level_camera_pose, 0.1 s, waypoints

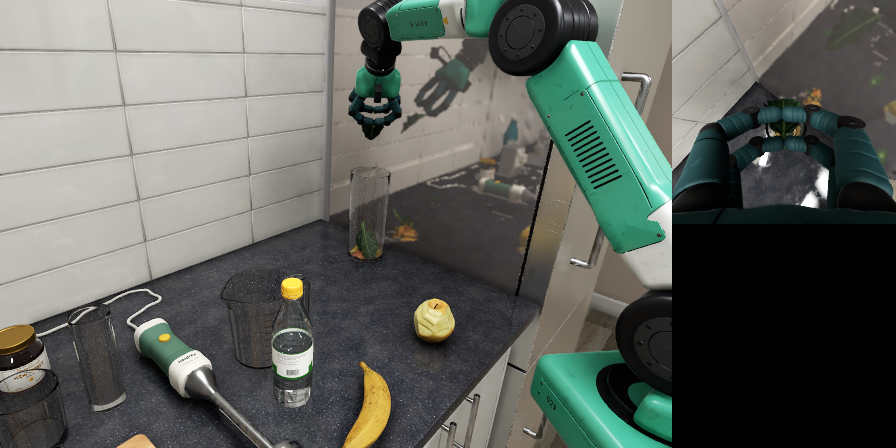R 92 153 992, 2 78 62, 100 1 -5, 0, tips 18 -8 130, 18 5 130, -18 7 130, -18 -8 130. Camera 507, 1 39 92, 100 -3 0
R523538498502578562600501495000t500500500i500500500m500500500r500500500

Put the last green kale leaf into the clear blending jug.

R523540498506583556599501488000t500501499i500497499m500497500r500501499
